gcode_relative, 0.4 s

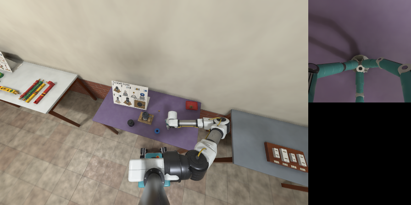R 390 -178 24, 0 0 -100, -14 99 0, 10, tips 0 -10 199, 10 6 199, -11 7 200. Base. Camera 41 -11 1215, 48 -1 -88, -3 -100 0

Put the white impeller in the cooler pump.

G91 G1 X0.0 Y0.4 Z6.1 A0.0 B0.0 C0.0 S0.0
M100 (index) 0.2 1.8 0.7
